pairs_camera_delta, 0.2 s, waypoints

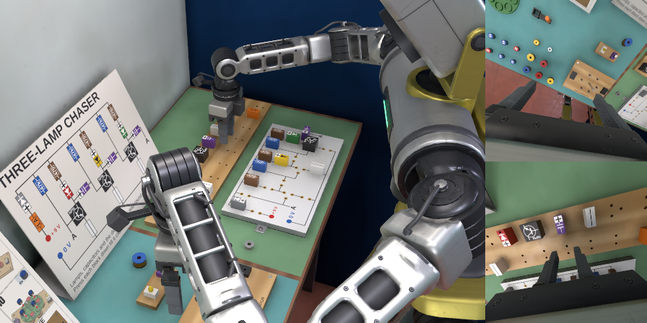R -41 -69 1461, -1 78 63, 36 -59 72, 30. L -92 177 880, -1 77 64, 12 -63 77, 110. Base. Camera 1704, 1 -77 -64

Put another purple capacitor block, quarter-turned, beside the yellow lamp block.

R: position x=-36 y=-8 z=+11 rotation rx=+0.5 ry=+0.0 rz=+0.0 | L: position x=+0 y=+0 z=+0
